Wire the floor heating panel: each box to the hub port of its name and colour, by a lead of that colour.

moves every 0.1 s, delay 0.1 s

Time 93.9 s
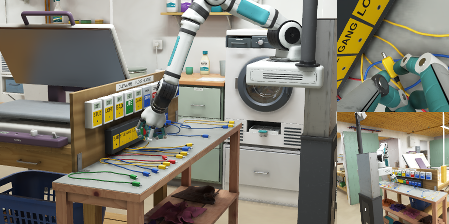C510 R476626789461584537561554442039t500528601i512499643m516522608r484522608l488499643e543482777

R493503507501481503500
R492503508501481503500
R490502508501482502500
R491502507501484502500
R495501504500490502500
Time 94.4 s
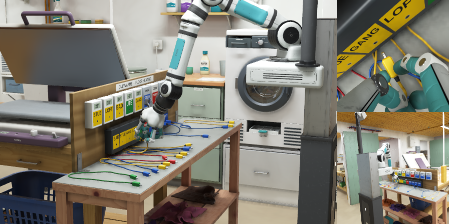C510 R471627792448582523575557466039t500528600i512499643m516522608r484522608l488499643e541482784

hold
hold
hold
R498503502501498502500
R495506504502496503500
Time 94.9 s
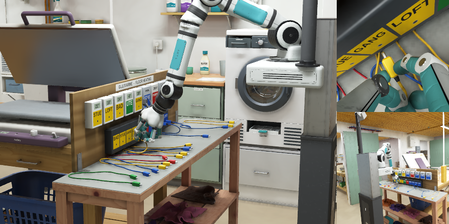C510 R469627793445581520576558471039t500528600i512499643m516522608r484522608l488499643e541482786

R495505504
R495501503500499501500
R496499502
R496499503
R496499503
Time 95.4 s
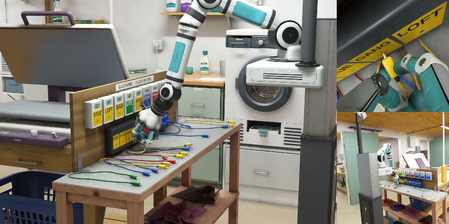C510 R466629794443580519576560475039t500528600i512500642m516522608r484522608l488500643e539485787

R495499503
R495499502
R495499503
hold
hold
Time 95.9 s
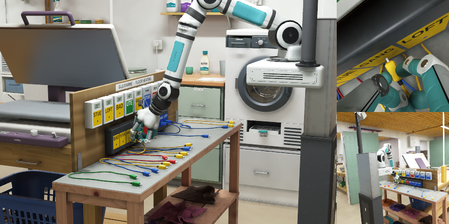C510 R465628795443580519576560475039t500528600i512503642m516522608r484522608l489501641e539485788

hold
Ri508497500l492497500
Ri507496500
Ri507495500l493496500
Ri509495501l490495502
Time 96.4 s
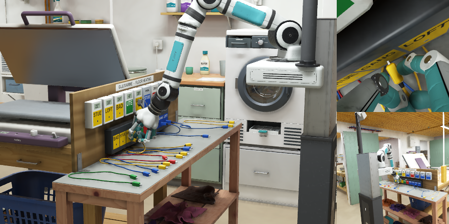C510 R464628795443580519575560475039t500528601i517500641m516522608r484522608l484499641e539485788

Ri504496504l495496504
Ri500497503l500498503
Ri496498502l503499502
Ri498499502l502499502
Ri499499502
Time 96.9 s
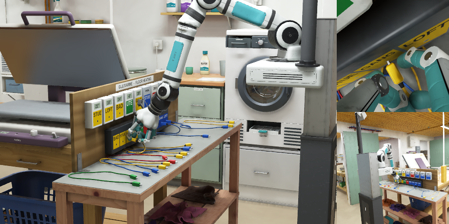C510 R464628795443580519575560475039t500528600i520495645m516522608r484522608l480494645e539485788

hold
hold
R507502498500502500500
R512505496500504500500
R514506495500505501500
R513505495500504501500
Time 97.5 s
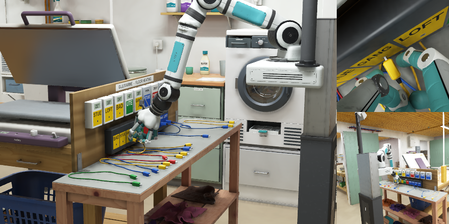C510 R466629794443580521575560472039t500528601i519494646m516522608r484522608l480494646e539485787

R508502498
R503501500
hold
hold
Ri492502500l508502500
hold
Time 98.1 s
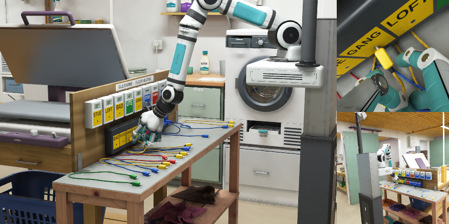C510 R469630793443579523573561470039t500528600i519494646m516522608r484522608l480494646e539486785

Ri490503498l509503499
Ri488504495l511504496
Ri487504494l512504495
Ri487504493l512503494
Ri486503492l514503493
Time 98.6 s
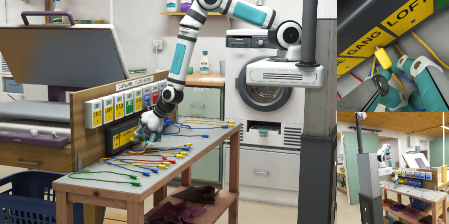C510 R469630793443579523573561470039t500528600i509498645m516522608r484522608l490498646e539486785

Ri484503490l513502493
Ri483502489
Ri483501489
Ri482500489
hold
hold
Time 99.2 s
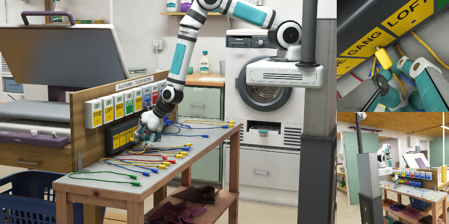C510 R469630793443579523573561470039t500528601i508498646m516522608r484522608l491499646e539486785

R499497500
R496494500
R494494502
R493496503i490499494
R492497504i485497491
